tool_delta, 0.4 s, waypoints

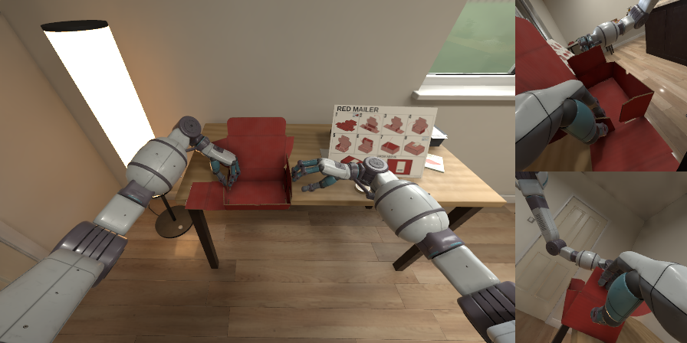R 160 527 506, -79 62 2, -61 -79 5, 52, tips 21 22 153, 30 94 154, 6 94 155. L -121 582 564, 9 98 -18, -100 8 -2, 0, tips 22 -48 152, 31 -65 154, 6 -66 154. Base. Head 0 43. Camera 1411, 0 68 73, 100 0 0

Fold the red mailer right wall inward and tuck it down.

R514501492522487521526t501489500i500519500m500511500 L499501507499502500500t502478491i498514493m501510496 B500500500
